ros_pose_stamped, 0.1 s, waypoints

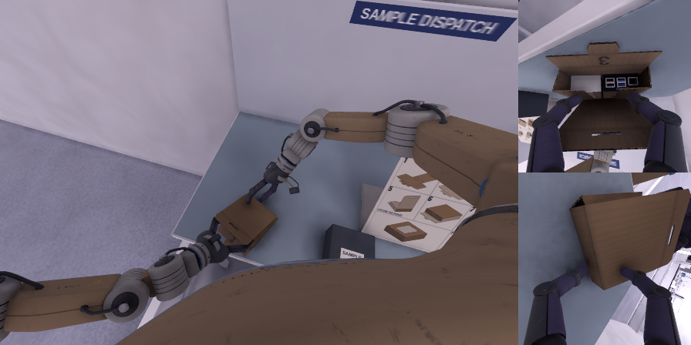R 351 -99 42, -20 65 -73, -20 70 68, 49, tips 0 -34 146, 0 31 146. L 277 -24 47, 42 -69 -58, 86 52 0, 70, tips 0 44 146, 0 -43 147. Base. Head -18 57. Camera 81 -22 644, 52 -17 -84, -31 -95 0
right_pose: {position: {x: 0.3514, y: -0.0987, z: 0.0423}, orientation: {x: 0.133, y: -0.921, z: -0.361, w: 0.055}}
right_gripper: {position: 0.0486}
right_thumb: {thumb_x: 0.0000, thumb_y: -0.0339, thumb_z: 0.1461}
right_index: {index_x: 0.0000, index_y: 0.0313, index_z: 0.1456}
left_pose: {position: {x: 0.2774, y: -0.0240, z: 0.0470}, orientation: {x: 0.438, y: 0.775, z: -0.223, w: 0.398}}
left_gripper: {position: 0.0700}
left_thumb: {thumb_x: 0.0000, thumb_y: 0.0436, thumb_z: 0.1464}
left_index: {index_x: 0.0000, index_y: -0.0429, index_z: 0.1467}
base: {forward: 0.0000, left: 0.0000, turn_left: 0.000}
head: {pan: -0.313, tilt: 0.996}

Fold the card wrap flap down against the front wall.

right_pose: {position: {x: 0.3463, y: -0.0868, z: 0.0426}, orientation: {x: 0.135, y: -0.939, z: -0.312, w: 0.047}}
right_gripper: {position: 0.0515}
right_thumb: {thumb_x: 0.0000, thumb_y: -0.0332, thumb_z: 0.1457}
right_index: {index_x: 0.0000, index_y: 0.0348, index_z: 0.1474}
left_pose: {position: {x: 0.2771, y: -0.0229, z: 0.0417}, orientation: {x: 0.436, y: 0.778, z: -0.225, w: 0.391}}
left_gripper: {position: 0.0679}
left_thumb: {thumb_x: 0.0000, thumb_y: 0.0436, thumb_z: 0.1466}
left_index: {index_x: 0.0000, index_y: -0.0413, index_z: 0.1466}
base: {forward: 0.0001, left: 0.0000, turn_left: 0.000}
head: {pan: -0.310, tilt: 0.995}
